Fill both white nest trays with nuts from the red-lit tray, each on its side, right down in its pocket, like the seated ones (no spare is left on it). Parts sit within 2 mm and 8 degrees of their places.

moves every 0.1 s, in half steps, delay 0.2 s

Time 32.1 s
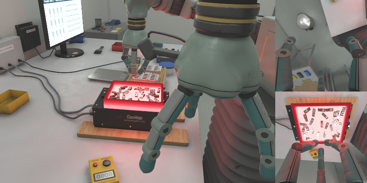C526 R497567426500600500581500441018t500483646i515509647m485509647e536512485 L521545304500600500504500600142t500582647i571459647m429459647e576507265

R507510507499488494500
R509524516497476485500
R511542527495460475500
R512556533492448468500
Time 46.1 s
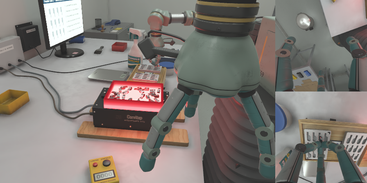C526 R524595533503600499440500420000t500491645i506505646m494502645e592535540 L521545305500600500504500600142t500582647i571459647m429459647e576507265

R502510500
R502508500
R502506498
hold
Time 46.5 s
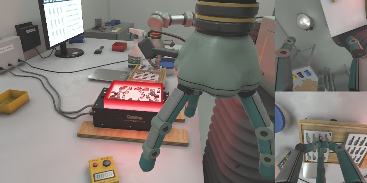C526 R524598533503600498440500420000t500491645i506505646m494502645e593535540 L521545305500600500504500600142t500582647i571459647m429459647e576507265

R502500498
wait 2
Ri490493493m510496494
Rt500502499i496496497m504499498
Rt500497501i503500500m497503501
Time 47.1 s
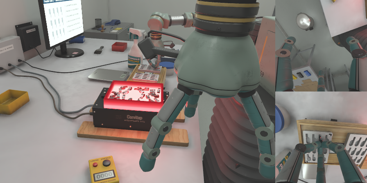C526 R524599533503600498440500420000t500491645i506505646m494502645e593536540 L521545305500600500504500600142t500582647i571459647m429459647e576507265

Rt500495501i506502501m494504502
Rt500495501
hold
R502496498t500496500i504502500m496503500
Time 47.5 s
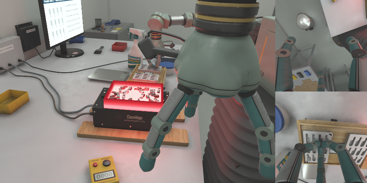C526 R524599533503600499440500420007t500488646i509506646m490505646e593536540 L521545305500600500504500600142t500582647i571459647m429459647e576507265

R502492498
R502484498
R502476500
R498466481500480500500
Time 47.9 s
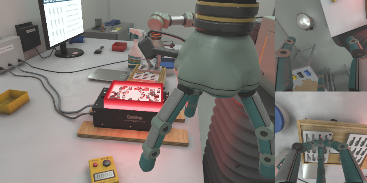C526 R524598533503600499440500420016t500483646i514508646m486508646e593536540 L521545305500600500504500600142t500582647i571459647m429459647e576507265

R488456449500444502500
R480454417500412502500
R473460397498392502500 L502498498
R473470391498382502500e441472476
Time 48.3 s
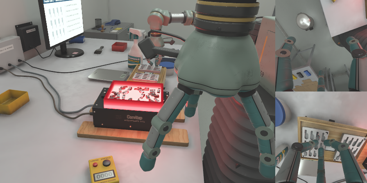C526 R523593529502600499454500411017t500483646i514508646m486508646e592534540 L521545305500600500504500600142t500582647i571459647m429459647e576507265

R473478389498380502500
R473480389498378502500
R473484389498378502500
R473484389498378502500
